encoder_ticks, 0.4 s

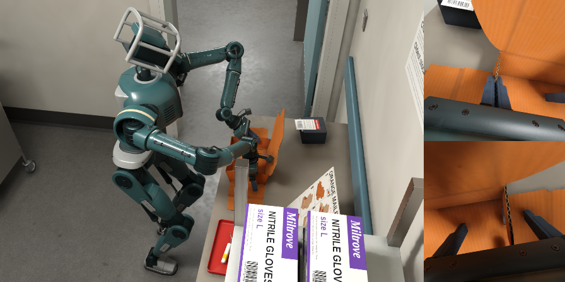R joints 88 21 -114 90 -102 61 -113, 495 -72 16, 18 2 -98, 11 -99 0, 110. L joints 96 31 -134 122 -164 71 -56, 477 139 61, 78 0 -63, 1 -100 1, 3. Torso joints 366. Base. Camera 606 -1357 1410, -17 72 -67, 98 20 -3
3053,2288,750,3068,888,2741,767,110,3141,2397,523,3436,184,2861,1410,3,366,0,0,2048

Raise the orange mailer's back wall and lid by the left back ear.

3034,2281,741,3046,882,2731,773,110,3094,2406,565,3359,268,2781,1323,4,366,0,0,2048
